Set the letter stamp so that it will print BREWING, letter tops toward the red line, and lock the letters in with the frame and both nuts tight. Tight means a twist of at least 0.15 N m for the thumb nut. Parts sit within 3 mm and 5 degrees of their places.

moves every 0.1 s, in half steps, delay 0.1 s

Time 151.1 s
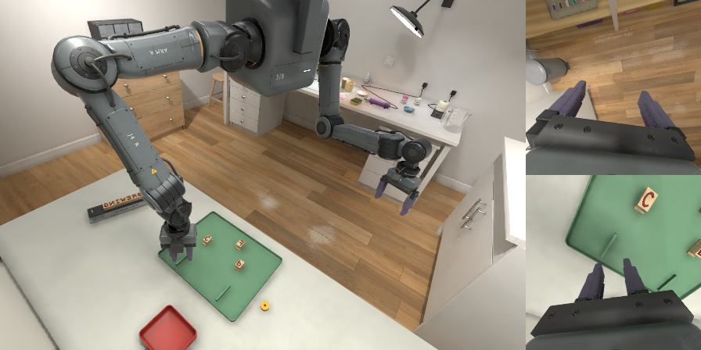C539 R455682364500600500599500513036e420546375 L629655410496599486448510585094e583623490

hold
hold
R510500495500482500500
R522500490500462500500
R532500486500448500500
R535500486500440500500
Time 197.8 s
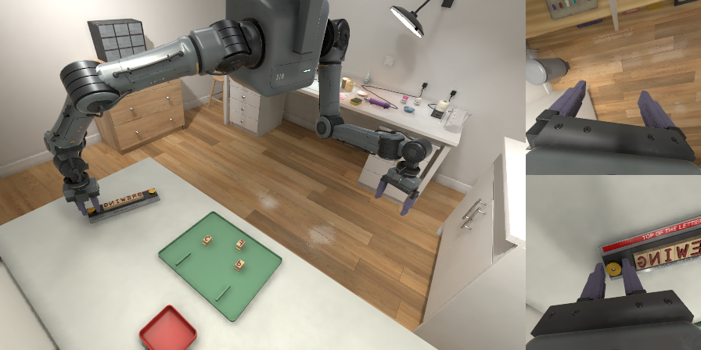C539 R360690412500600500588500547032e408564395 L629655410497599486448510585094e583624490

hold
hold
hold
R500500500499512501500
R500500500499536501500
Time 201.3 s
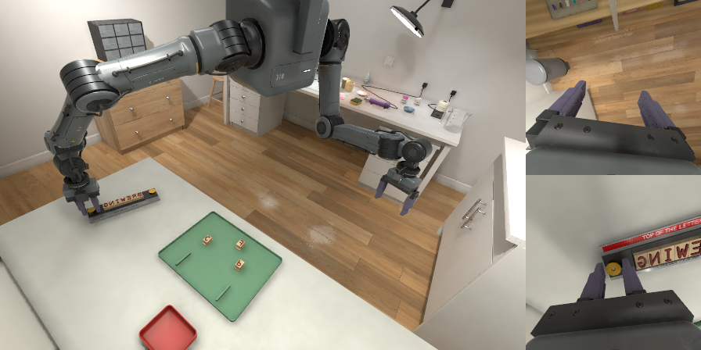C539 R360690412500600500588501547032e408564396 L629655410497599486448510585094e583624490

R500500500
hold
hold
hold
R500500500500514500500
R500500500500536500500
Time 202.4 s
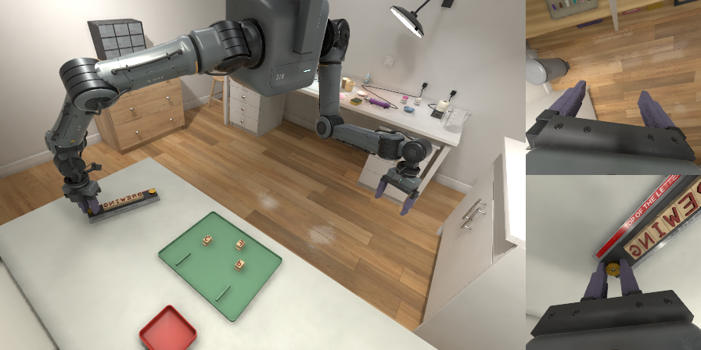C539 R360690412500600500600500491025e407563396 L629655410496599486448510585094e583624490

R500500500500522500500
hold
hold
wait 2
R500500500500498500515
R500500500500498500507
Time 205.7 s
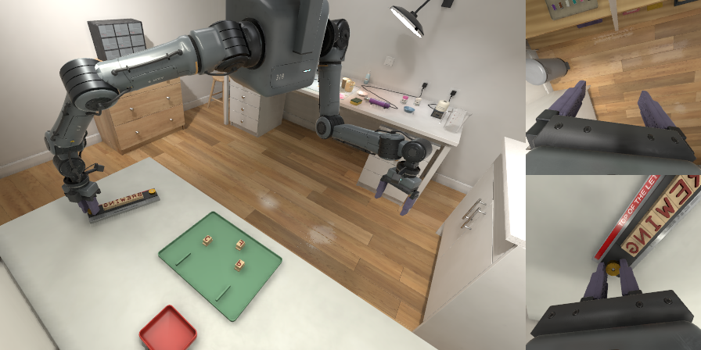C539 R360690412500600500598500480025e407563397 L629655410496599486448510585094e583624490

hold
hold
R500500500500500500500
hold
hold
R500500500500500500514
R500500500500500500507
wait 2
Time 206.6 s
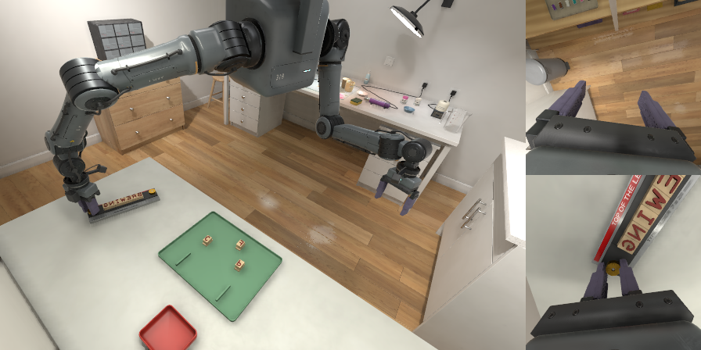C539 R360690412500600500596500471032e407563397 L629655410497599486448510585094e583624490

hold
hold
hold
hold
R500500500500488500500
R500500500500464500500
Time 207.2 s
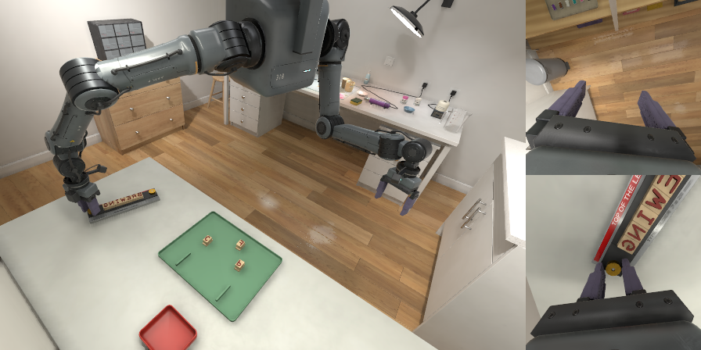C539 R360690412500600500596500471032e407563397 L629655410497599486448510585094e583624490

R500498500500440500500
R500500500500422500500
R501500499500420500500
R501500499500432500500
R500500500500454500500
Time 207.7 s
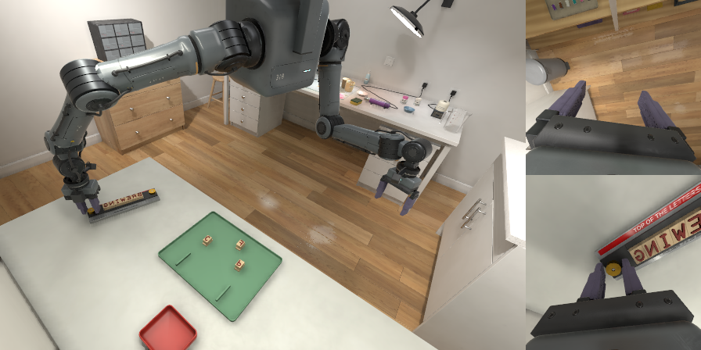C539 R360690412500600500596500527032e407564396 L629655410497599486448510585094e583624490

R500500500500480500500
hold
hold
R500500500500500500487
hold
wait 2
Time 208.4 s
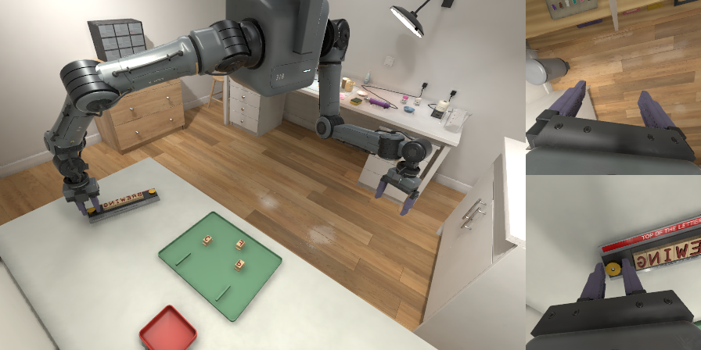C539 R360690412500600500588500547032e407564396 L629655410497599486448510585094e583624490

hold
hold
R500500500500512500500
R500500500500536500500
R500500500500560500500
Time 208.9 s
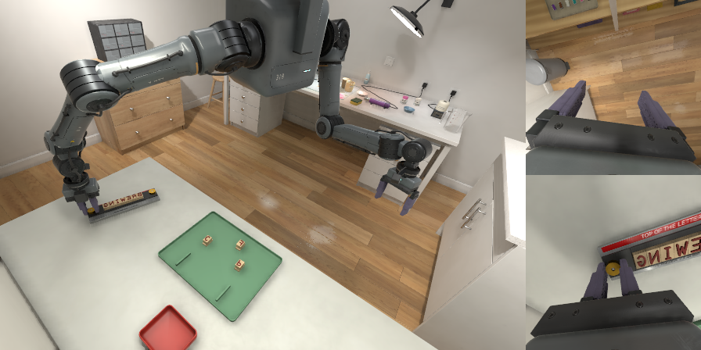C539 R360690412500600500592500540025e407564396 L629655410497599486448510585094e583624490

R500500500500578500500
R500500500500580500500
R500500500500568500500
R500500500500546500500
R501500501500522500500
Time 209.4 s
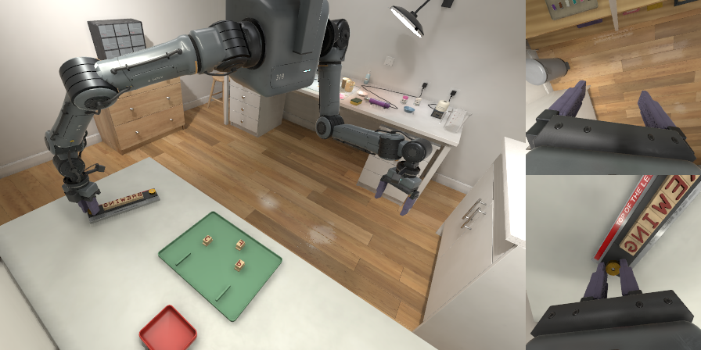C539 R360690412500600500597500476025e407563397 L629655410496599486448510585094e583624490

hold
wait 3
R501500501500500500514
R501500501500500500507
hold
hold
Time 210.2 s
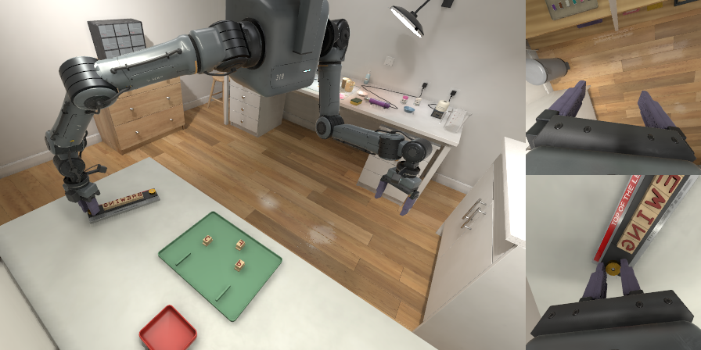C539 R360690412500600500595500470035e407563397 L629655410496599486448510585094e583624490

R499500499500486500500
R499500499500462500500
R500500500501440501500
R500500500501422501500
R500500497500420500500
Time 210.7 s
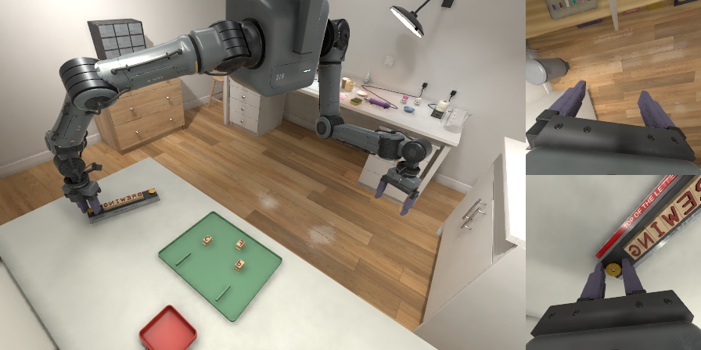C539 R360690412499600500600500504032e407563396 L629655410497599486448510585094e583624490

R500498500500432500500
R500500500500454500500
R500500500500480500500
R500500500
hold
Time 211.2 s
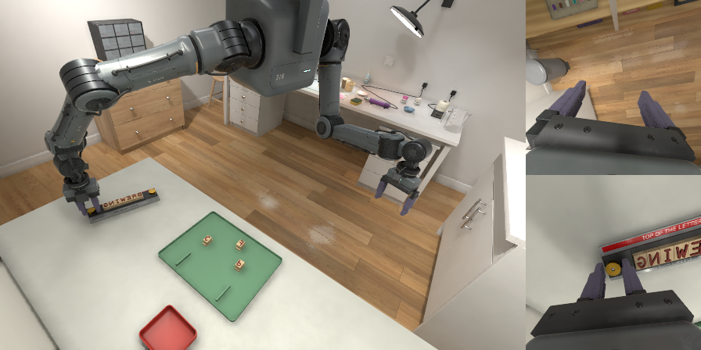C539 R360690412500600500588500547032e407563396 L629655410497599486448510585094e583624490

R499500499500500500487
R500500500
hold
hold
hold
hold
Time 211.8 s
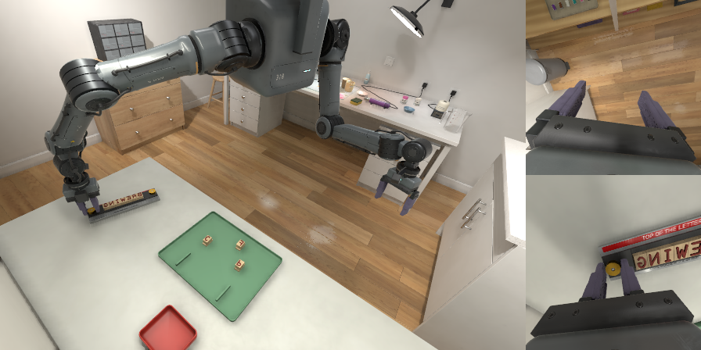C539 R360690412500600500588500547026e407563396 L629655410497599486448510585094e583624490

R500500500500514500500
R500500500500536500500
R500500500500560500500e501502499
R500500500500578500500
R500500500500580500500
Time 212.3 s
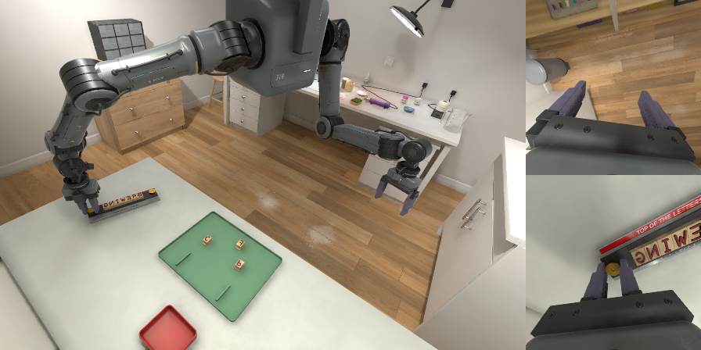C539 R360690412500600500597500522025e407563396 L629655410496599486448510585094e583624490

R500500500499568501500
R500500500499546501500
R500500500500522500500
hold
hold
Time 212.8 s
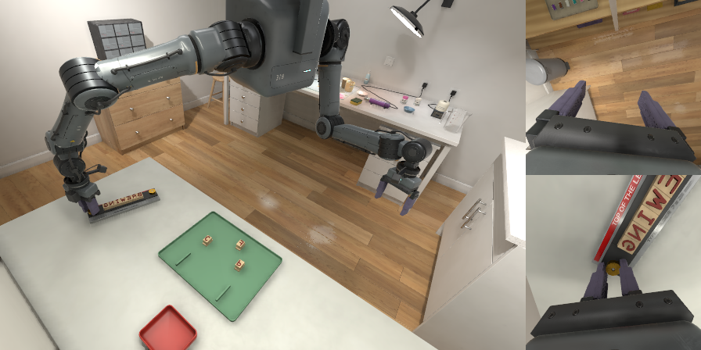C539 R360690412499600500596500470025e407563396 L629655410497599486448510585094e583624490

hold
hold
R500500500500498500514
R500500500500500500507
R500500500500500500500
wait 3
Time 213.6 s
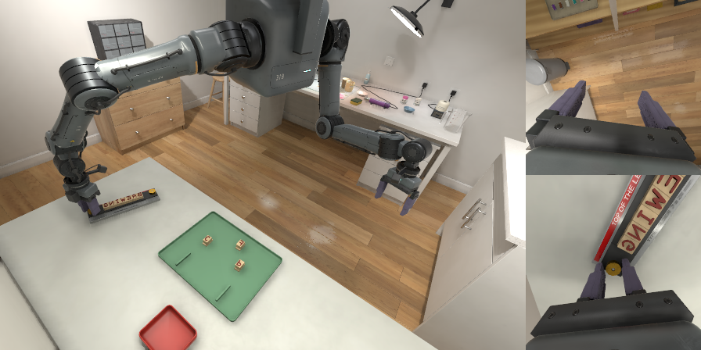C539 R360690412499600500596501471032e407563396 L629655410497599486448510585094e583624490

R500500500500486500500
R500500500500464500500
R500500500500442500500
R500500500500422500500
R500500500500420500500
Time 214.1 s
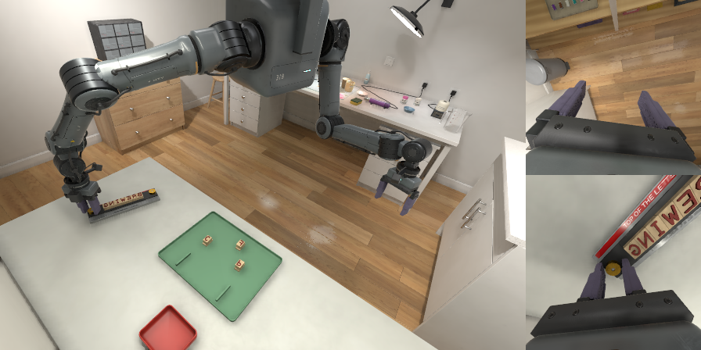C539 R360690412500600500600500504032e407563396 L629655410497599486448510585094e583624490

R500500500500432500500
R500498500500454500500
R500500500500478500500
hold
R500500500
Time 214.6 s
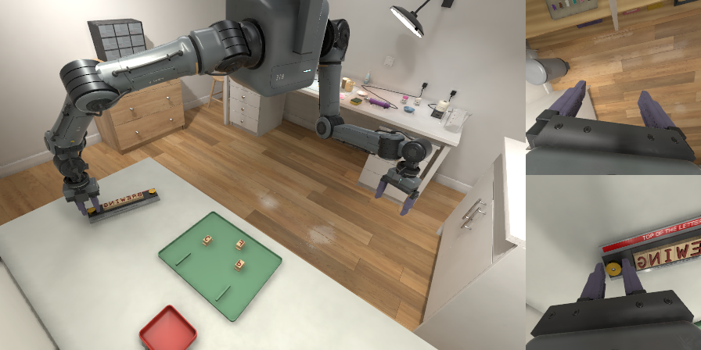C539 R360690412500600500588500547032e407564396 L629655410497599486448510585094e583624490

R500500500500502500487
hold
R500500500
hold
hold
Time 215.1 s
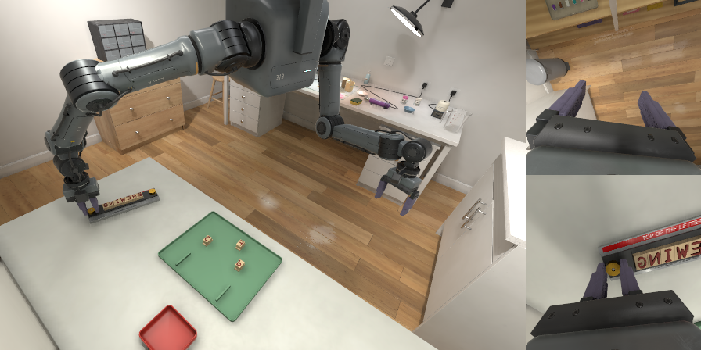C539 R360690412500600500588500547025e407564396 L629655410497599486448510585094e583624490

hold
R500500500500512500500
R500500500500536500500
R500500500500560500500
R500500500500578500500
R500500500500580500500
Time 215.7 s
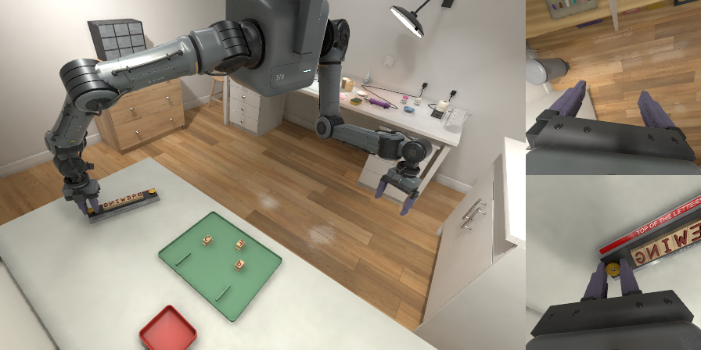C539 R360690412500600500597500522025e407563396 L629655410497599486448510585094e583624490

R500500500500568500500
R500498500500546500500
R500498500500522500500
hold
hold
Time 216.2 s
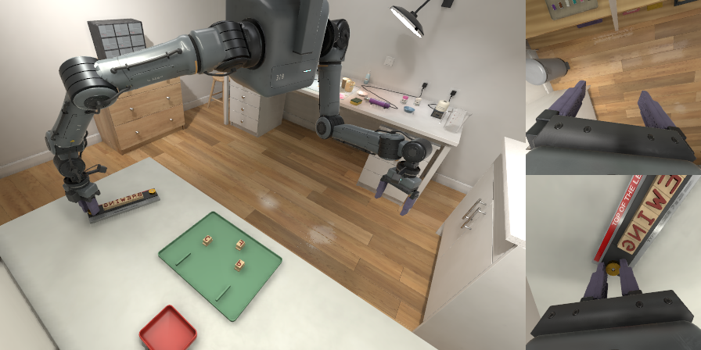C539 R360690412500600500596500470025e407562397 L629655410496599486448510585094e583624490

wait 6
R500496500500500500514
R500496500500500500507
R500498500
hold
hold
hold
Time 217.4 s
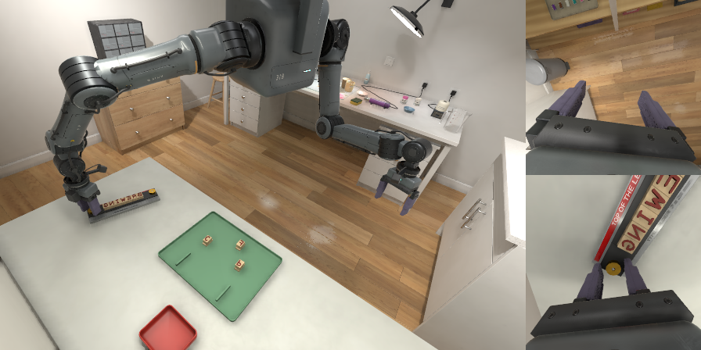C539 R360690412499600500595500470035e407562397 L629655410497599486448510585094e583624490

R500500500500486500500
R500500500500464500500
R500500500500440500500
R500500500500422500500
R500500500500420500500e505510494
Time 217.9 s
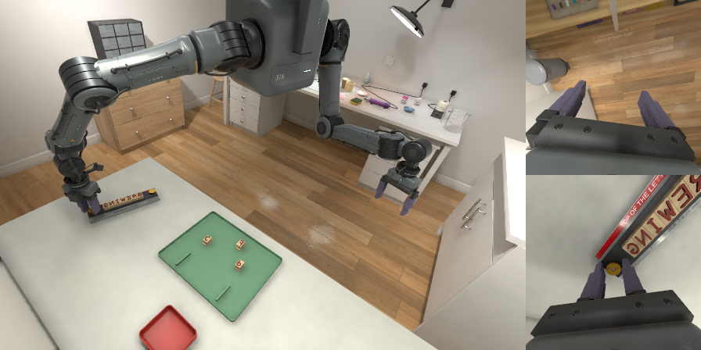C539 R360690412500600500600500496032e407562396 L629655410497599486448510585094e583624490

R499500499500432500500
R500500497500454500500
R500500500500480500500
hold
hold
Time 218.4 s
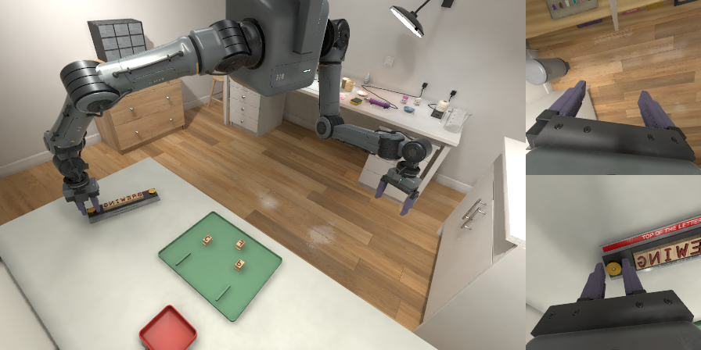C539 R360690412500600500588500547032e408564396 L629655410497599486448510585094e583624490

R499500501500500500487
hold
hold
hold
hold
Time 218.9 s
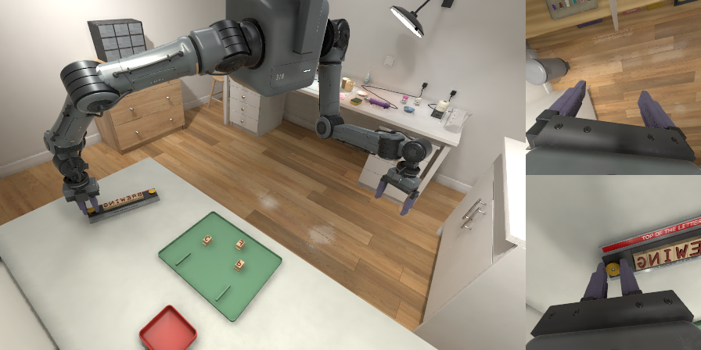C539 R360690412500600500588500547025e408564396 L629655410497599486448510585094e583624490

hold
R500500500500514500500
R500500500500536500500
R500500500500558500500
R500500500500578500500
R500500500500580500500
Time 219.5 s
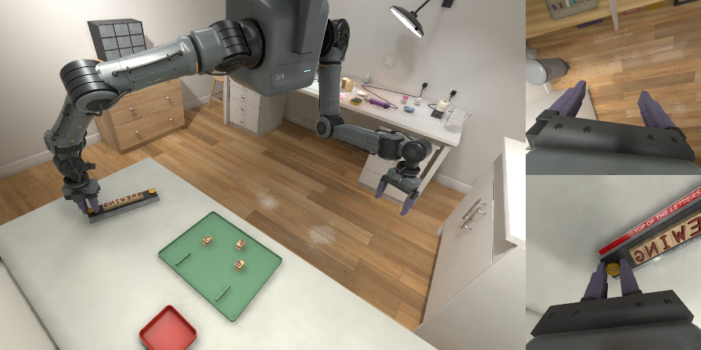C539 R360690412500600500599500515025e407564396 L629655410496599486448510585094e583624490

R500500500500568500500
R500500500500548500500
hold
R500498500500504500500
hold
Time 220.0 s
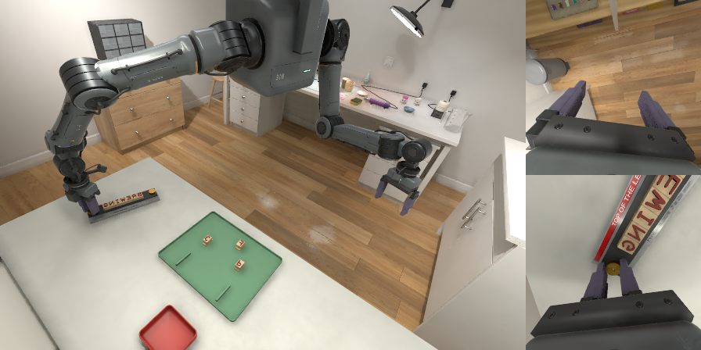C539 R360690412500600500596500471025e407563397 L629655410497599486448510585094e583624490

hold
hold
R500498500500500500515
R500498500500500500507
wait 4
R500502500500488500500
R500502500500464500500
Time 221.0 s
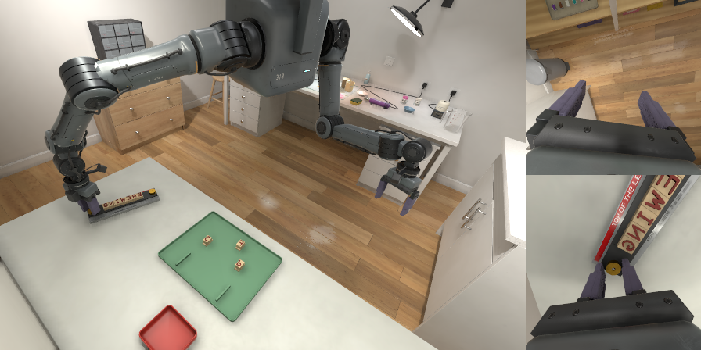C539 R360690412500600500596500471032e407563396 L629655410497599486448510585094e583624490

R500500500500440500500
R500498500500422500500
R500500497500420500500
R500500497500432500500
R500500500500454500500
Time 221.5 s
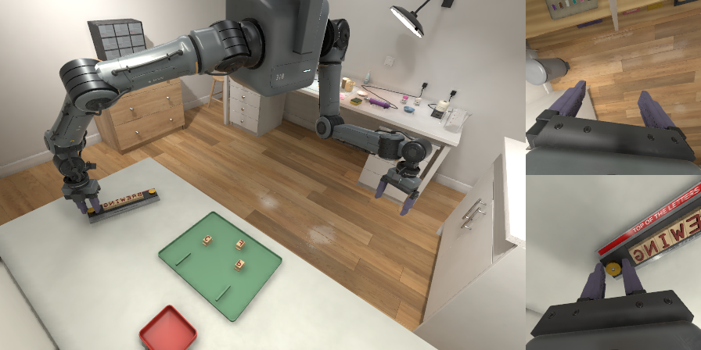C539 R360690412500600500594500533032e407563396 L629655410497599486448510585094e583624490

R499500501501478501500
hold
hold
R500500500500502500487
hold
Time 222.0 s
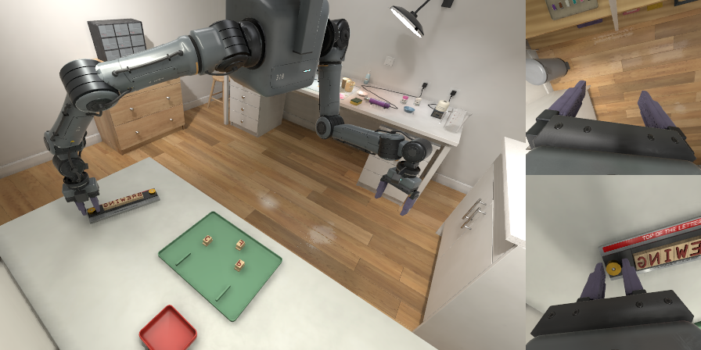C539 R360690412500600500588500547032e408563396 L629655410497599486448510585094e583624490

hold
hold
hold
hold
R500500500500510500500
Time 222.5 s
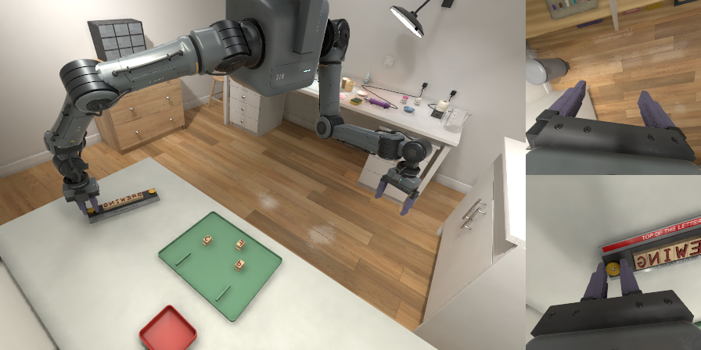C539 R360690412500600500588500547025e408563396 L629655410497599486448510585094e583624490

R500500500499528501500
R500500500499542501500
R500500500500546500500
R500500500500536500500
hold
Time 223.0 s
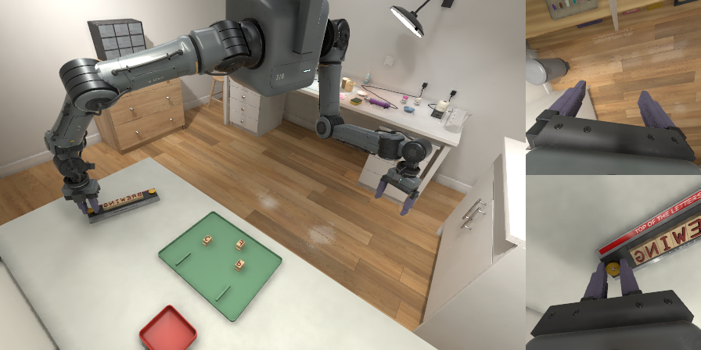C539 R360690412499600500598501521025e407563396 L629655410497599486448510585094e583624490

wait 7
R500502500
hold
hold
R500502500500500500515
R500502500500500500507
hold
hold
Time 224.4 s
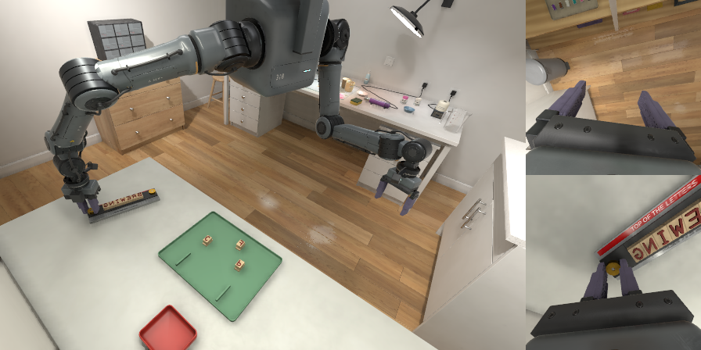C539 R360690412499600500599501514026e407563396 L629655410497599486448510585094e583624490

hold
hold
R500500500500488500500
R500500500500464500500
R500500500500440500500
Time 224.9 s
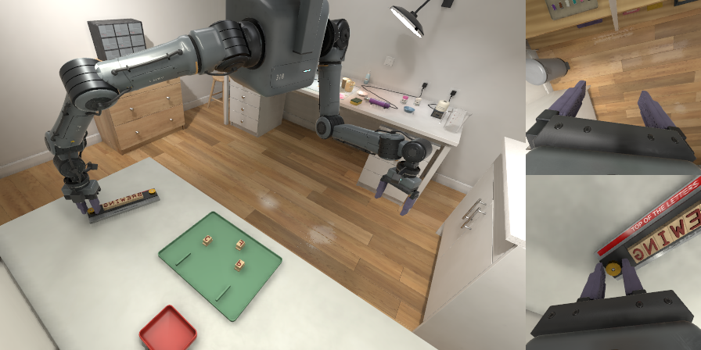C539 R360690412499600500598501518032e407563396 L629655410497599486448510585094e583624490

R500498500500422500500
R500498500500420500500
R500500500500432500500
R500500500500454500500
R500500500500480500500
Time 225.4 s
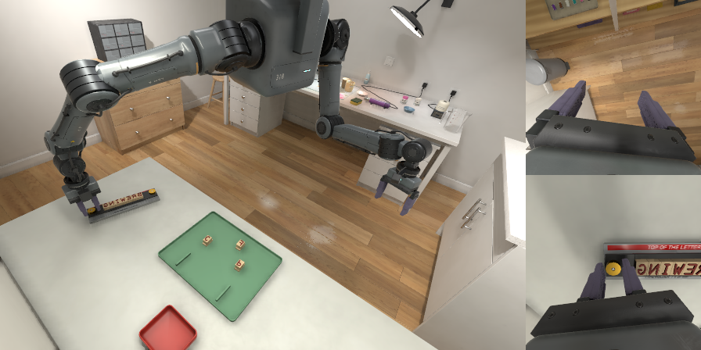C539 R360690412500600500567500574032e408564396 L629655410497599486448510585094e583624490

hold
hold
R500500500500500500487
hold
hold
hold
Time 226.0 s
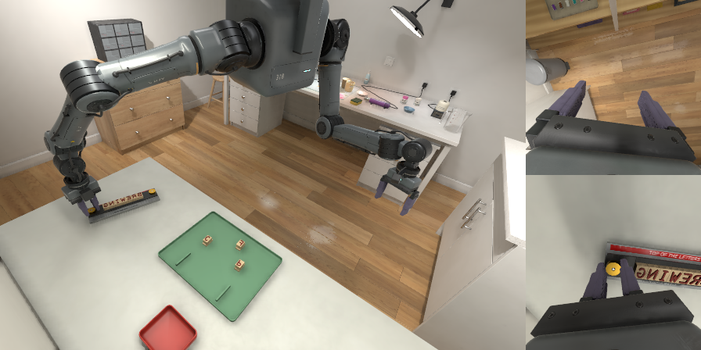C539 R360690412500600500560500580025e408564396 L629655410497599486448510585094e583624490

hold
hold
R500500500500510500500
R500500500500530500500
R500500500500542500500
R500500500500546500500
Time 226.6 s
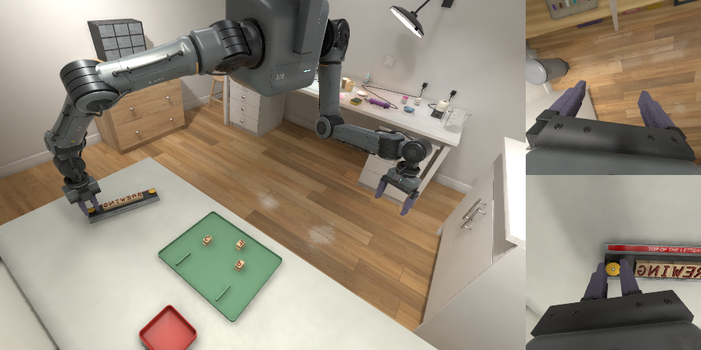C539 R360690412500600500571500570025e408564396 L629655410496599486448510585094e583624490

R500500500500536500500
R500500500500516500500
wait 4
R500500500500500500515
R500500500500500500507
hold
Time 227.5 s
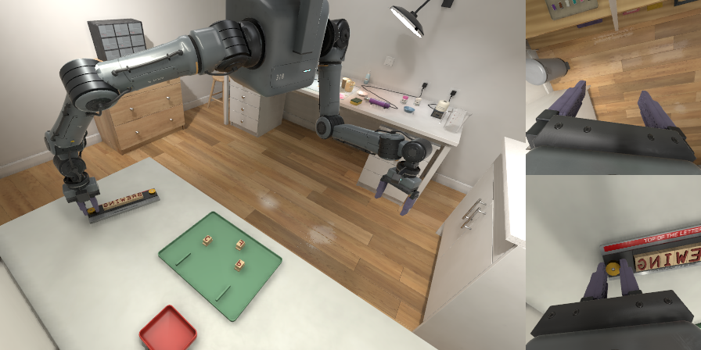C539 R360690412499600500584501554025e407563396 L629655410497599486448510585094e583624490

hold
R500500500500488500500
R500500500500464500500e504508496
R500500500500440500500
R501500499500422500500
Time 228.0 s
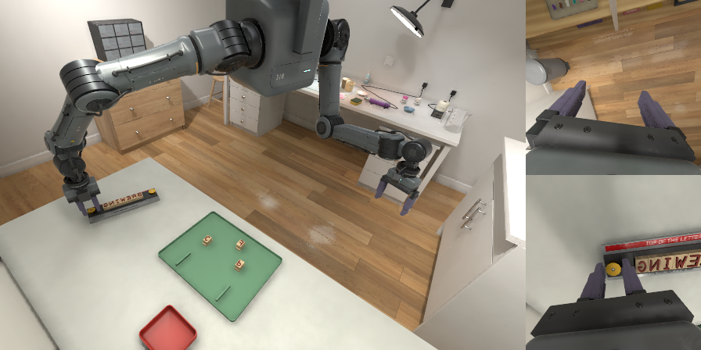C539 R360690412499600500576500565032e408564395 L629655410497599486448510585094e583623490

R499500501500420500500
R500500500500432500500
R500500500500454500500
R500500500500480500500
hold
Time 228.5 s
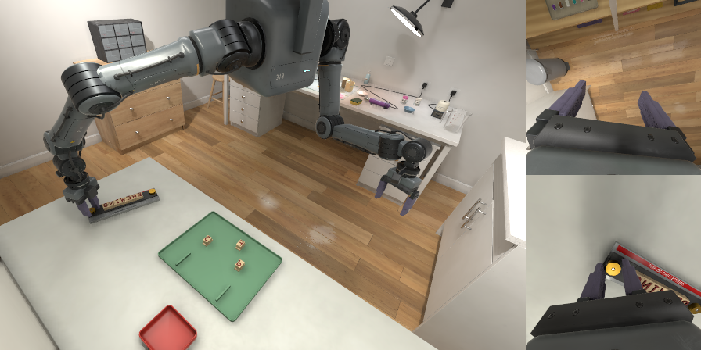C539 R360690412500600500523500597032e408565395 L629655410497599486448510585094e583623490

R500500500500500500500
R500500500500500500487
hold
hold
hold
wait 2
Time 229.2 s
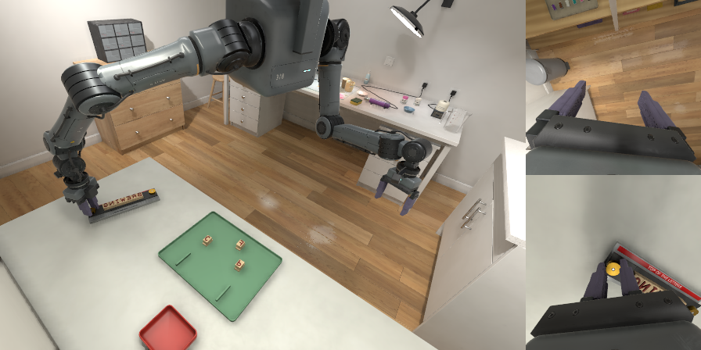C539 R360690412500600500521500598025e408565395 L629655410496599486448510585094e583623490

R500500500500512500500
R500500500500532500500
R500500500500552500500
R500500500500570500500
R500500500500572500500
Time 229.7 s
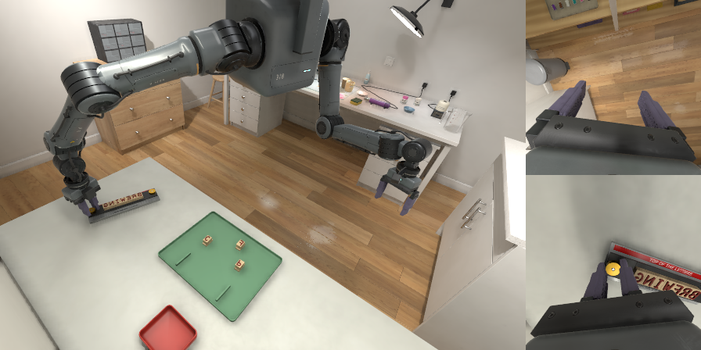C539 R360690412500600500549500587025e408565395 L629655410497599486448510585094e583623490

R500500500500562500500
R500500500500542500500
R500500500500518500500
hold
hold
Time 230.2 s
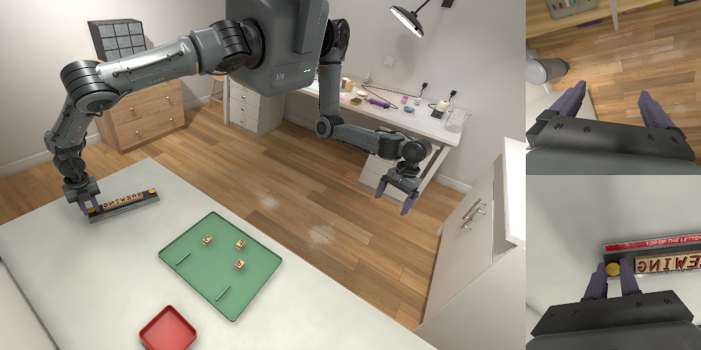C539 R360690412500600500579500562025e408564396 L629655410497599486448510585094e583623490

hold
hold
R500500500500500500515
R500500500500500500507
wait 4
R500500500500488500500
R500500500500464500500
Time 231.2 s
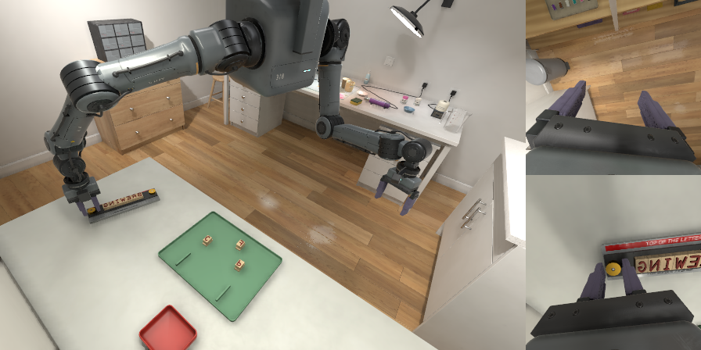C539 R360690412500600500578500563032e408564396 L629655410497599486448510585094e583623490

R500500500500440500500
R500500500500422500500
R500500500500420500500
R500500500500432500500
R500500500500454500500
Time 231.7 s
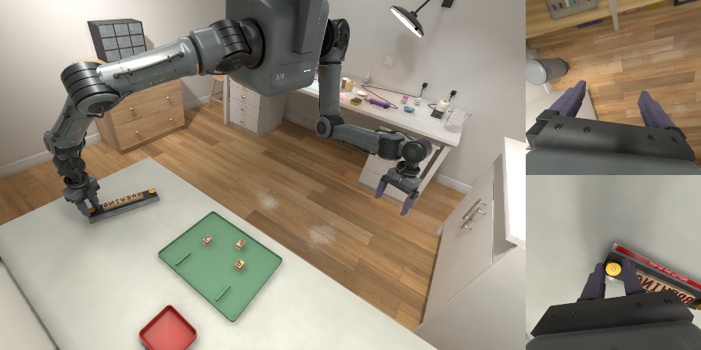C539 R360690412500600500527500596032e408564395 L629655410497599486448510585094e583623490

R500500500500480500500
hold
hold
R500500500500500500487
hold
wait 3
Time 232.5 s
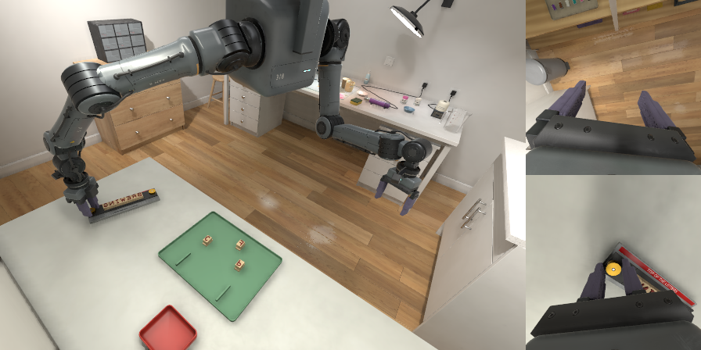C539 R360690412500600500512500599026e408565395 L629655410497599486448510585094e583623490

hold
R500500500500512500500
R500500500500532500500
R500500500500552500500
R500500500500570500500
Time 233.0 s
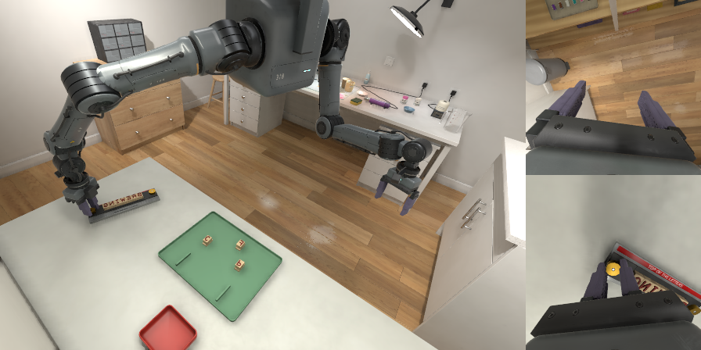C539 R360690412500600500528500596025e408565395 L629655410497599486448510585094e583623490

R500500500500572500500
R500500500500562500500
R500500500500542500500
R500500500500520500500
hold
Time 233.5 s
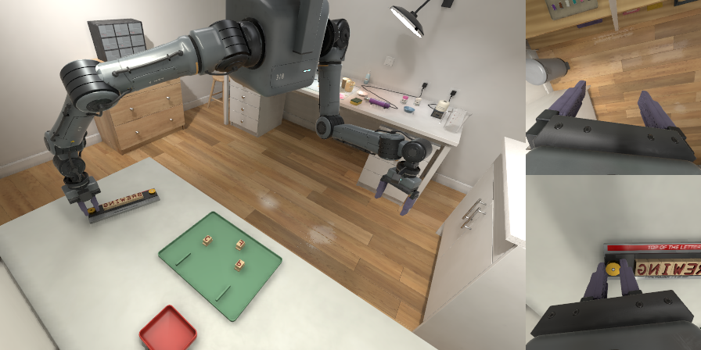C539 R360690412500600500573500568025e407564396 L629655410496599486448510585094e583623490

hold
hold
hold
R500500500500500500515
R500500500500500500507
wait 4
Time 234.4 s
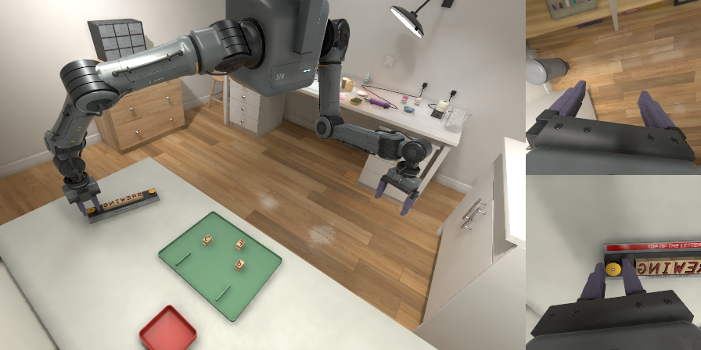C539 R360690412500600500573500568032e407564396 L629655410497599486448510585094e583623490

R500500500500486500500
R500500500500464500500
R500500500500440500500e505508494
R500500500500422500500
R501500499500420500500
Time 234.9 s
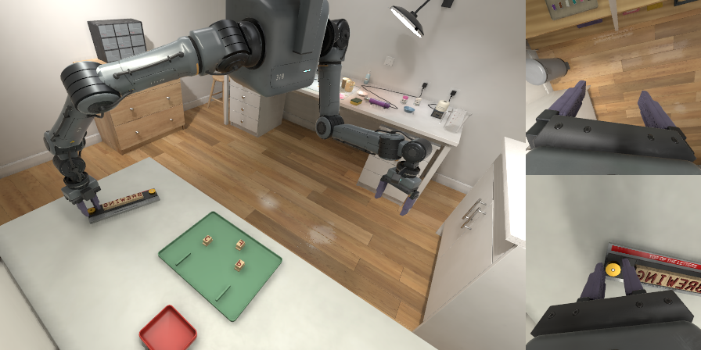C539 R360690412500600500539500592032e408565395 L629655410496599486448510585094e583624490

R500500500500432500500
R500500500500454500500
R500500500500480500500
hold
R500500500500500500500
